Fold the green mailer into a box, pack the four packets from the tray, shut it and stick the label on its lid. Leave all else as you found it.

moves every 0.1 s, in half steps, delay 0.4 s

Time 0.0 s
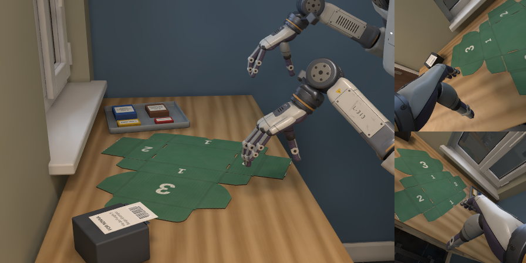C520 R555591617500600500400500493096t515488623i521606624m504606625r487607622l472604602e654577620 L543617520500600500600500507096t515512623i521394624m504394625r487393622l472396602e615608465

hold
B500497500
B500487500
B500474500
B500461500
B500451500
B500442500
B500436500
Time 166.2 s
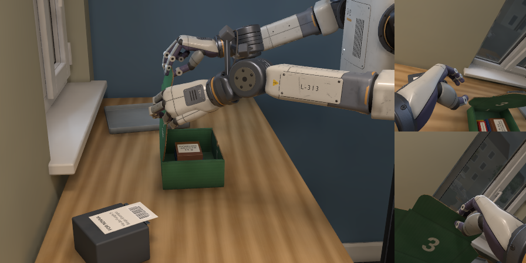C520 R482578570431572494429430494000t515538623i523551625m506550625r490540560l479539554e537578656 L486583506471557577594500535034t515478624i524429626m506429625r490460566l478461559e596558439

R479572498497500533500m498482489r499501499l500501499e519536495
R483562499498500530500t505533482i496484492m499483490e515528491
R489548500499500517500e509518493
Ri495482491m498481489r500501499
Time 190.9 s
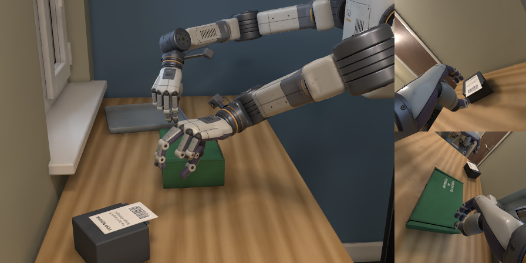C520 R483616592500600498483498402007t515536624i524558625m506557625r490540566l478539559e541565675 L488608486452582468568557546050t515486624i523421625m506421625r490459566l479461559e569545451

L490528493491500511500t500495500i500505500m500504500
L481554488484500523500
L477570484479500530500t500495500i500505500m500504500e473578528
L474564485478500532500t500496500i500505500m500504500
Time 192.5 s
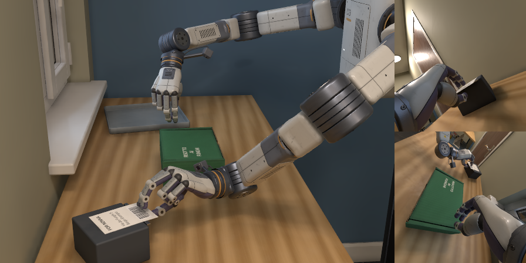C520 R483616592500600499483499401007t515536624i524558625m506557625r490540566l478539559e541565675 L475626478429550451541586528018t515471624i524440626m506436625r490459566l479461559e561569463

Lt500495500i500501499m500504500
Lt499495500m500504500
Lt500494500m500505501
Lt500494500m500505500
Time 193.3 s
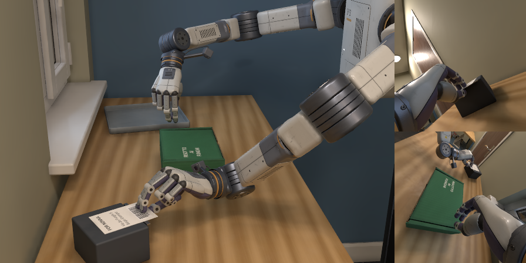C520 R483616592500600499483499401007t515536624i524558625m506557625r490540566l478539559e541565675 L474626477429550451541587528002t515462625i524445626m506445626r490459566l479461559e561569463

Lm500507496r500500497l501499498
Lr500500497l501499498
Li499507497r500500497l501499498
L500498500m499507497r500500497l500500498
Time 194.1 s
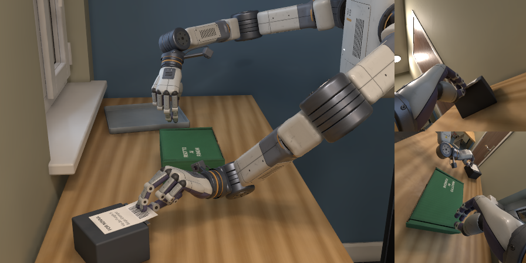C520 R483616592500600499483499401007t515536624i524558625m506557625r490540566l478539559e541565675 L474626477428550451541587528000t515459624i524447625m507446625r490460561l479459554e561569463

L527432533500508500500e515460476
L530438556500514500500t501489496i498507497r500499499e512468481
L530446582500518500500e496476498
L532458605500518500500e490498509
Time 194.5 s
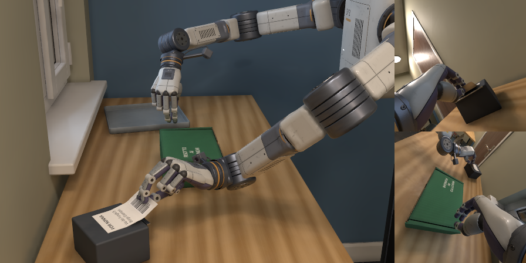C520 R482616592500600499483499401007t515536624i524558625m506557625r490540566l478539559e541565675 L475619478429550451541586529000t515458624i524447625m506447625r490459558l478459552e562566460

L530468615500518500500e484514517
L529478616499518502500
L526490618499518502500
L524496619500518500500
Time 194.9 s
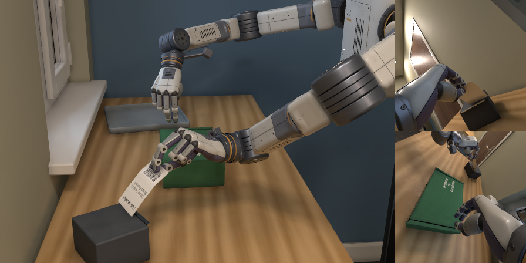C520 R483616592500600499483499401007t515536624i524558625m506557625r490540566l478539559e541565675 L481608490424551458544586525000t515458624i524447625m506447625r490458557l478458552e564559457

L523500620500518500500
L524500619500518500500
L525502621500518500500e473550558
L521502620500518500500e480556559
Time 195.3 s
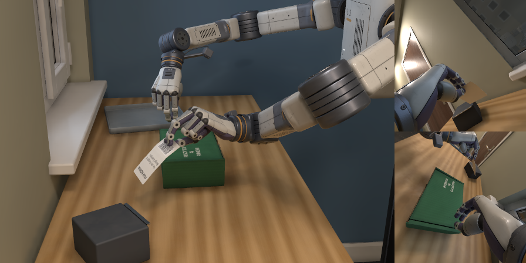C520 R483616592500600499483499401007t515536624i524558625m506557625r490540566l478539559e541565675 L486604510420550466546587520000t515458624i524447625m506447625r490458557l478458552e559563462

L519504619500518500500e487566562
L517504618500518500500e492566566
L517506620500518500500e493562569
L512506609500516500500e487544571
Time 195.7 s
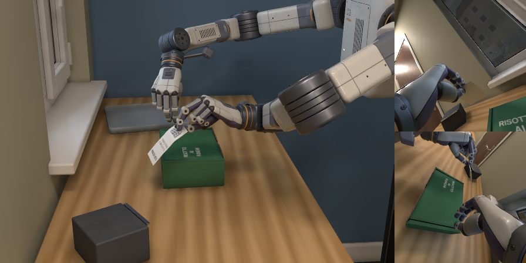C520 R483616592500600499483499401007t515536624i524558625m506557625r490540566l478539559e541565675 L491604537417550477548586513000t515458624i524447625m506447625r490458557l478458552e552570473

L509506591499512502500e484524563
L507506566500510500500e489512547
L504504541e494506530
L502504520500504500500e496504516
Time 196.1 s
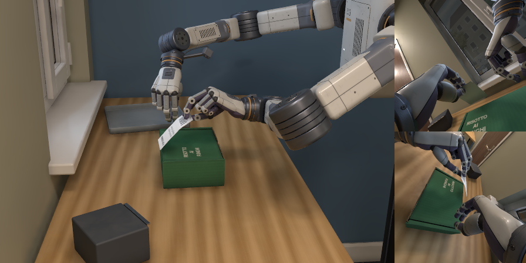C520 R483616592500600499483499401007t515536624i524558625m506557625r490540566l478539559e541565675 L495605561415550487550586508000t515458624i524447625m506447625r490458557l478458552e550582486

L501502509
hold
hold
hold
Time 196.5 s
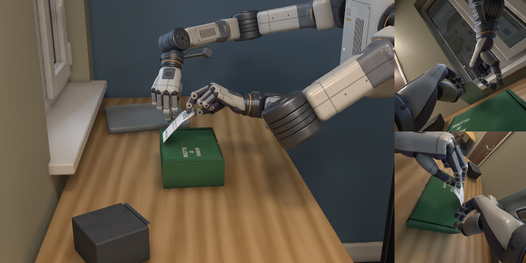C520 R483616592500600499483499401007t515536624i524558625m506557625r490540566l478539559e541565675 L496606572414550491550586505000t515458624i524447625m506447625r490458557l478458552e548586496

hold
Lt501490496m500507496r499499499l500500499
L504508502
L512524503
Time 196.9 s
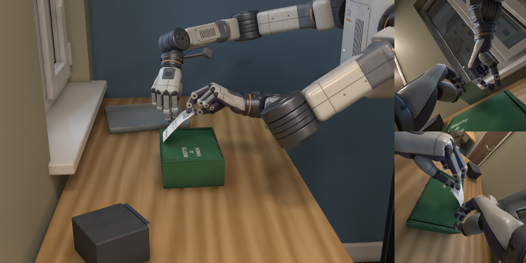C520 R483616592500600499483499401007t515536624i524558625m506557625r490540566l478539559e541565675 L496606574414550492550587504000t515458624i524447625m506447625r490458557l478458552e548586497

R501500498 L523540503e526542506
R502500494 L527548503501498503500e537558505
R506502481 L527546503500498504500e542560505
R510508461 L526542505500500506500e542554505
R511510444500498500500 L523534503500500506500e538546503
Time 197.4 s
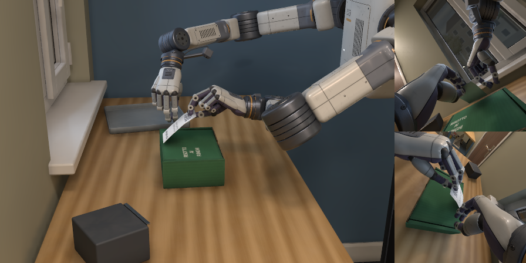C520 R483616592500600499483499401007t515536624i524558625m506557625r490540566l478539559e541565675 L497608574414550492550587504000t515458623i523448625m507447624r490457556l478458551e548587497

R511512433 L519530501500500506500e532538502
R508516434 L515524500500500506500e523526503
R507522442 L510520502
R505528457 L506514502500500504500
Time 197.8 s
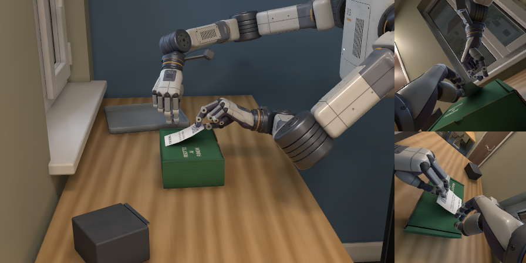C520 R484617587500600499483499401007t515536624i524558625m506557625r490540566l478539559e540565673 L503617575413548491547588505000t515458623i523448625m507447624r490457556l478458551e556598498

R502532475 L502508501
R500526489
R501514498
Rt500501500
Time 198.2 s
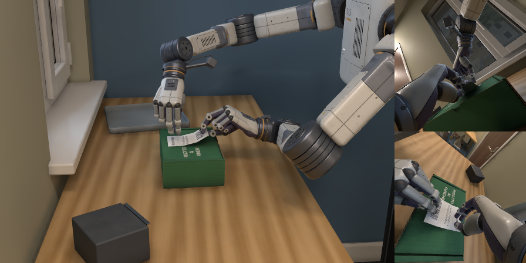C520 R485620576500600499484499401007t515536624i524558625m506557625r490540566l478539559e536567665 L505621575411545491544590505000t515458623i523448625m507447624r490457556l478458551e561604499

hold
R500510500
hold
hold
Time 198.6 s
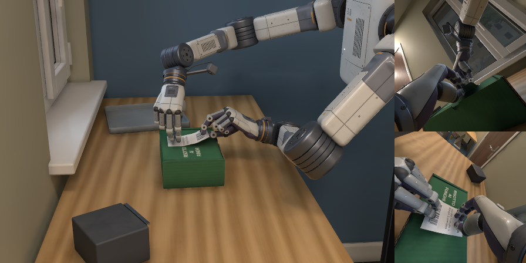C520 R485623573500600499484499401007t515536624i524558625m506557625r490540566l478539559e536569662 L506622575410543491543590505000t515458624i523448625m507447624r490457556l478458551e561604499

Rt500502500 Lt500495499i499503499m499503499
Rm500501500 L500498500t500501500i500501500m500501500
L500496500t500502500i500498500m500498500
Rt501502499 L500494500t500504500i500496500m501496500
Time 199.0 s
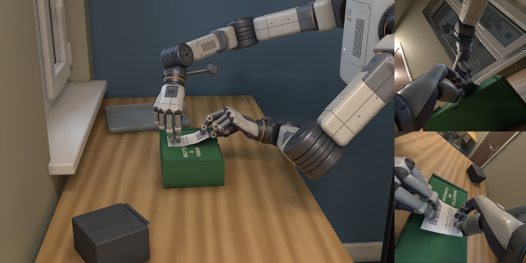C520 R485624573500600499484499401007t515535625i524558625m506557625r490540566l478539559e536569662 L506622575410543491543590505000t515458624i523448625m507447624r490457556l478458551e561604499

Lt500510500i500488500m500489500r500501502l500501501
L500496500t500517500i500485501m500486501r500500504l501502505e508508497
L502496501t501516499i500489500r500501504l501501504e515514495
Rt500503499 L503494499t501512499r501503504l501502504e515514495
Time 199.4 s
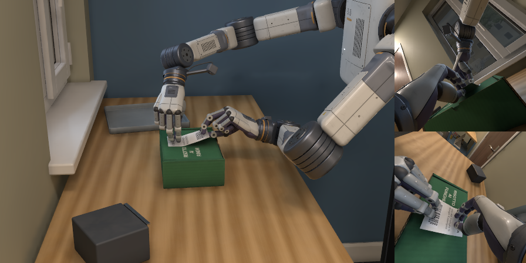C520 R485624573500600499484499401007t515536625i524558625m506558625r490540566l478539559e536569662 L506621575410543491543590505000t515461624i523447625m507446624r490457556l478458551e561604499

Rt500503500m500500501 Lt501510499m500498500r500502504l500501504e510508496
Rt500503500 L506498500r500501505l500500504
Rt500504499i499498500m500499500 Lt500507500
Rt500508498i499496499m500497499r500500498l501500498 L506500502t500506501
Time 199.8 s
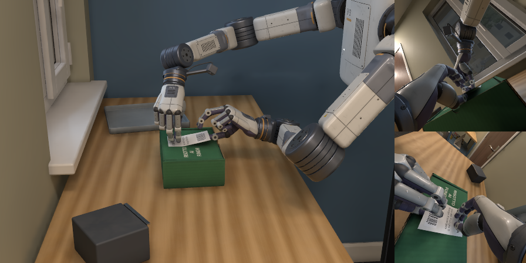C520 R485624572500600499484499401007t515535624i524557625m506558625r490540566l478539559e536569662 L505620575410543491543590505028t515475624i523432625m507432625r490458560l478460555e562605499

Rr500500497 L506500502r500500501
Rt500505498r500500497l501500497 Lt500504501
Rt499498500i501503501m500503501r500500502l500500502 Lt500502501
Rt499497501r500500502l500500502 Lt500501501
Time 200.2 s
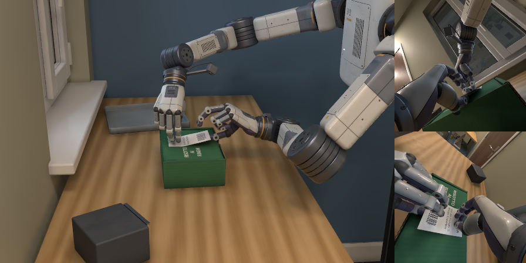C520 R485624572500600499484498401005t516537624i523556625m506557625r490540566l478539559e536569662 L505619575410543491543590505033t516479623i523431625m507431625r490460565l478461559e563606498

Rt499497501 Lt500500501
Rt499497501i500503501r500500501
Rm500502501 Lt500499500
Ri500503501
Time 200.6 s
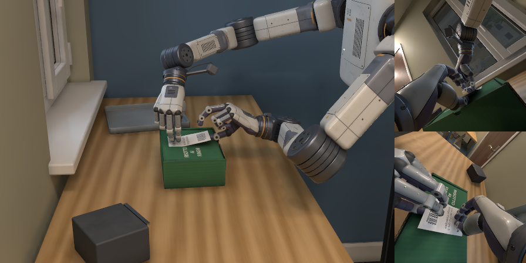C520 R485624573500600499484499401002t516538624i523554625m506555624r490540565l479539558e536569662 L506619575410543491543590505034t515480624i523431625m507431625r490460566l478461559e563606498

Rt499497501m501502501 L501502498t500499499
L504500500t500498499
Ri501503500 L509500499
L508500501t500499500
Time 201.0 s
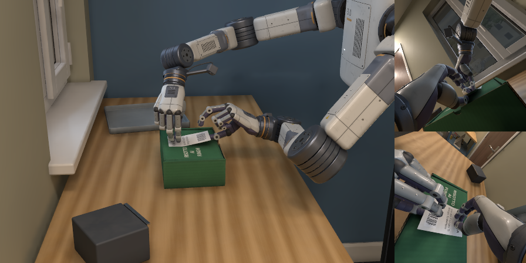C520 R485624572500600499484498401005t515537624i523556625m506557625r490540566l479539559e536569662 L506619575410543491543590505033t515479625i523431625m507431625r490460566l478461559e563606498

Ri500501500 L513500501499500497500t500499500
Rt498497500i500499500 L518498503e512510498
Ri500498500 L523496503e520516498
Rm499502501 L523496503501500498500e522520499
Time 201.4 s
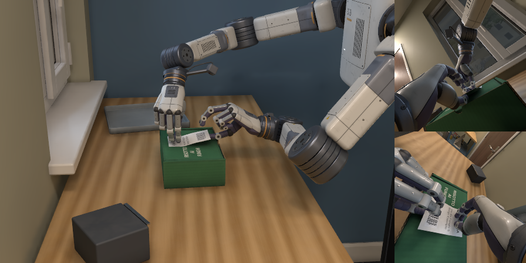C520 R485624572500600498484498401006t515537624i524558626m507557625r490540566l479539559e536569662 L507619575410543491543590505031t515477624i523431625m507431625r490460566l478461559e564606498

R497510503 L526488494500500494500e520514489
R493510501 L533478484502500486500e523510477
R488510502 L535464463502500479500e535508458
R486510503 L531458442503500477500e536500441
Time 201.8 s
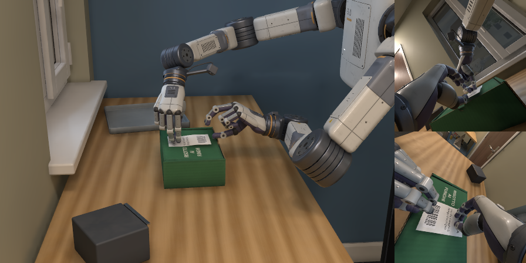C520 R485624572500600498484498401007t515536624i524558626m507557625r490540566l479539559e536569662 L511619575411545491544590504030t515476624i523431625m507431625r490460566l478461559e566608498

R488510502t498498501i499500500 L524454419503500477500e529482421
L517456403501500481500e524464406
R495510502t497499501m501502501 L512464401503500484500e525456404
L508474410501500487500e528454412
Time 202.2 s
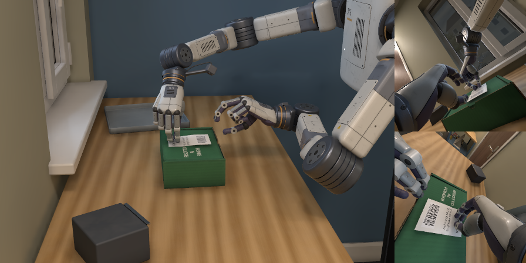C520 R484624572500600498484498401007t516536624i524557626m506557625r490540566l479539559e535569661 L518614571416554491553584505030t515476624i523431625m507431625r490460566l478461559e571610494

R507510505i501500500 L504484430502498490500e527462431
R524510506m500501500 L501492451500498494500
R535510508t498499500 L499496471
R544510508e511496531
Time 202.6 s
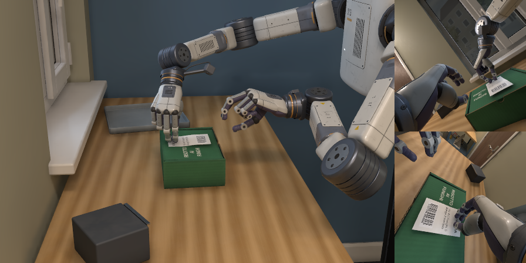C520 R484623572500600499484498401008t516535625i523557626m506558626r490540566l479539559e535569660 L522606553423564493563577506030t515476624i523431625m507431625r490460566l478461559e576605477

R544510508t503498500 L500500500500500500500
R545508506m500499500
R544510508t505497501
R545508506t505497501
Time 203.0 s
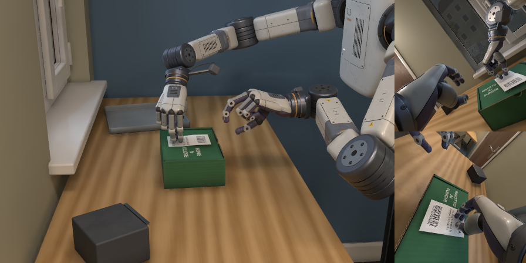C520 R487624572499600499484499401006t511537624i524557626m506559626r490540566l479539559e536569663 L522604544426567492566574507030t515476624i523431625m507431625r490460566l478461559e580599466

R544506508t504498501
R545506506t504498501
R543506507
R543506507
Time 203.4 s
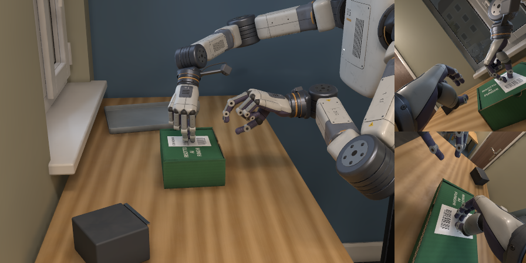C520 R496624573499600498484498401006t513537624i524557625m506557625r490540566l479539559e538568668 L522604544426567492566574507030t515476624i523431625m507431625r490460566l478461559e580599466

R538496507
R528484505
R516478503t500499500
Rt498501500
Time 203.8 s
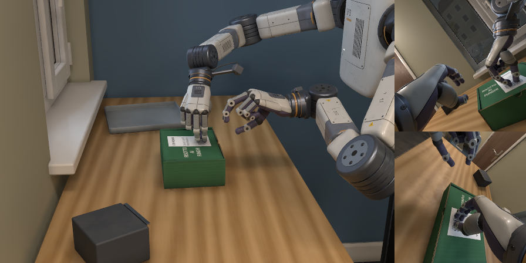C520 R504624574499600499484498401006t515536624i524557625m506557625r490540566l479539559e540568672 L522604544426567492566574507030t515476624i523431625m507431625r490460566l478461559e580599466

hold
hold
hold
R501472513t500494500i500506500m500506500e503478514 Lt500507500i500492500m500492500
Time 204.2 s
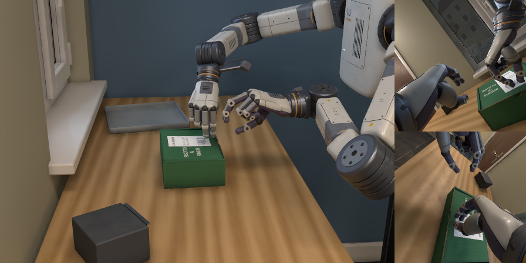C520 R509621575500600499484499401008t517535625i524557625m506558625r490540566l479539559e542567675 L522604544426567492566574507030t515476624i523431625m507431625r490460566l478461559e580599466

R501444529500502500500t500482500i499517500m500518500 Lt500515500i500484500m500485500
R497426549495516502500t500475499i500524500m500521500 Lt500513500
R494428565492530503500t500480499i500520500m500519500 Li500493500
R490434580490538504500
R486442590490540504500
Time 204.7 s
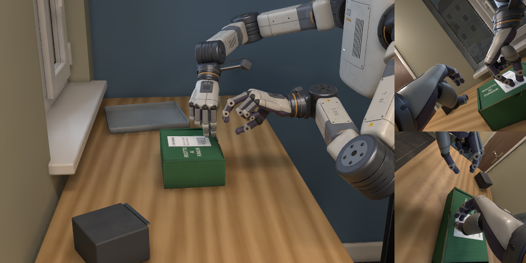C520 R509620576500600499484499401009t515535625i524559625m506559625r490540566l479539559e542566676 L522604544426567492566574507034t515478624i523429625m507429625r490460566l478461559e580599466

R483454597490540502500
R482464594490536502500
R486480574493526501500
R490490550495516502500
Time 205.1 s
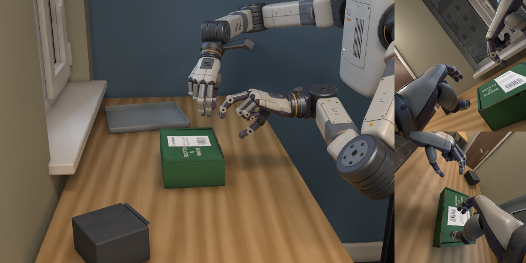C520 R508606587497600494468494405058t515510624i524583626m507583626r490540566l479539559e549559688 L522604544426567492566574507059t515490624i524416625m507416625r490460566l478461559e581599466

R494498524
R496500509500504500500
hold
hold
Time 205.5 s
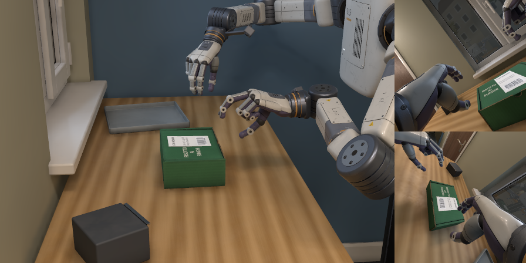C520 R505598605493599489447487416060t515509624i524584626m507584625r490540566l479539559e563556701 L522604544426567492566575507060t515491624i524416625m507416625r490460566l478461559e581599466

hold
hold
hold
hold
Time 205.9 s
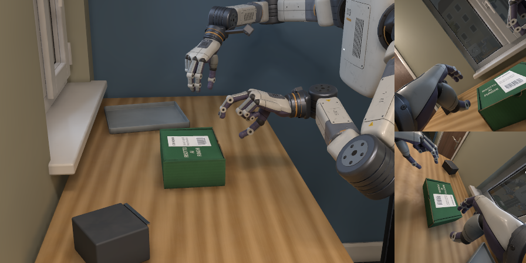C520 R504598608492599489444486418060t515509624i524584626m507584625r490540566l479539559e565555703 L522604544426567492566574507060t515491624i524416625m507416625r490460566l478461559e581599466

hold
hold
hold
hold
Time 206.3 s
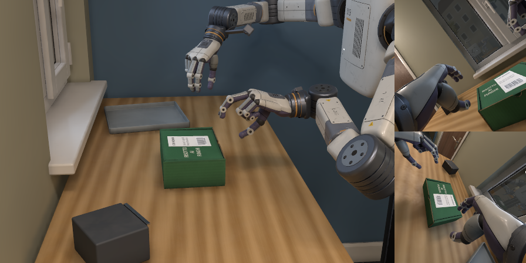C520 R504598608492599489444486418060t515509624i524584626m507584625r490540566l479539559e565555703 L522604544426567492566574507060t515491624i524416625m507416625r490460566l478461559e581599466

hold
hold
hold
hold
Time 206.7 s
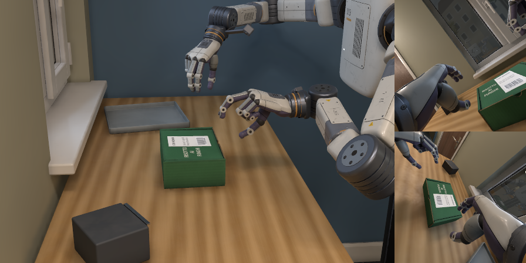C520 R504598608492599489444486418060t515509624i524584626m507584625r490540566l479539559e565555702 L522604544426567492566574507060t515491624i524416625m507416625r490460566l478461559e581599466

done
